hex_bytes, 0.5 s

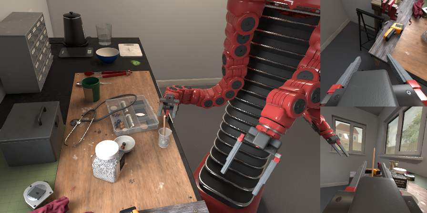R 61 508 670, -13 -28 -95, -99 1 14, 42. L 246 491 379, -44 77 -47, -73 0 68, 80. Camera 1489, 4 58 81, 100 -7 0

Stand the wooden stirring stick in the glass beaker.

80E7FA6588018008003E77FE7FA7FD800800800000
